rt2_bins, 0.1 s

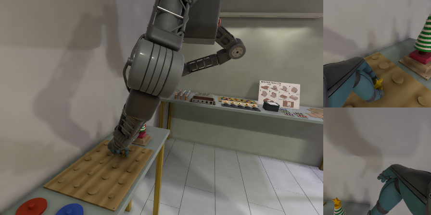R 259 -304 266, 31 52 -79, 95 -20 24, 96, tips 15 -12 123, 21 106 124, 4 106 125, -13 107 122. L 254 160 16, -12 -41 -91, -96 27 0, 7, tips 15 -32 124, 15 -64 125, 7 -44 68, -10 -40 60. Base. Camera -83 799 479, 24 -92 -30, -96 -27 7

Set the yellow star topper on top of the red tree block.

0 128 128 128 128 128 128 0 128 128 128 128 128 128 128 128 128 128 128 128 128 129 134 128 128 128 255 128 128 128 128 128 128 128 128 128 128 128 128 128 128 128
